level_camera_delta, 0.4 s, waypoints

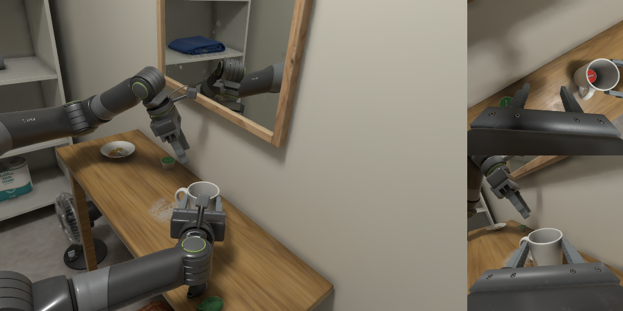R -31 493 626, 0 14 99, 100 0 0, 67. L -94 457 791, 43 90 4, 10 0 -100, 63. Camera 581, 4 50 87, 100 -9 0

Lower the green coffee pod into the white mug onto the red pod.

R500500501500500500499 L480512530499466502500
